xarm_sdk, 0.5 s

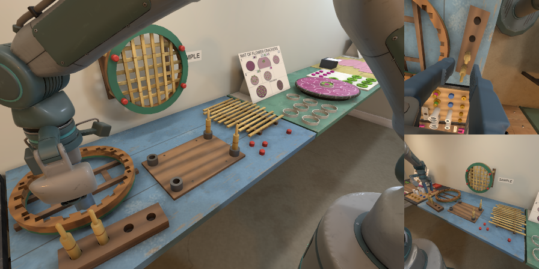R 410 504 189, -1 0 -100, -100 -1 1, 35. Base. Camera 60 455 516, 71 -45 -54, -53 -85 0
arm.set_servo_cartesian([410.2, 504.3, 189.3, 179.5, 0.0, -89.2])
arm.set_gripper_position(335)
base.move(0.0, 0.0, 0.0)

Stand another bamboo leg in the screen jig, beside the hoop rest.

arm.set_servo_cartesian([410.3, 504.5, 149.4, 179.6, 0.0, -89.2])
